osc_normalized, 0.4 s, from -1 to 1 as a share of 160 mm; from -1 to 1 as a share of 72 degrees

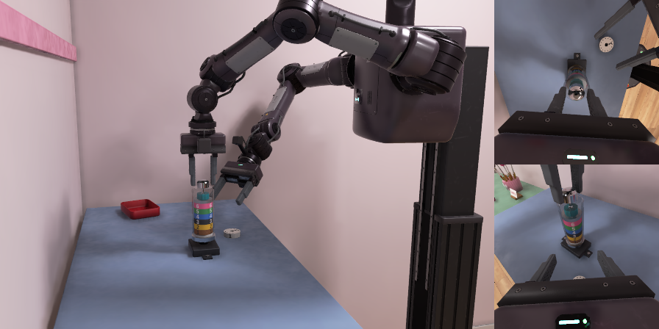R 483 -108 119, 52 63 -58, 77 -64 0, 80. L 550 -19 190, 0 0 -100, -100 -8 0, 40. Base. Camera 577 1167 452, -12 -98 -18, -99 12 1

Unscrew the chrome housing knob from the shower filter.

[0.000, 0.000, 0.000, 0.000, 0.000, 0.000, -0.45, 0.001, 0.000, -0.003, 0.000, 0.001, -0.659, 0.27, 0.000, 0.000, 0.000]
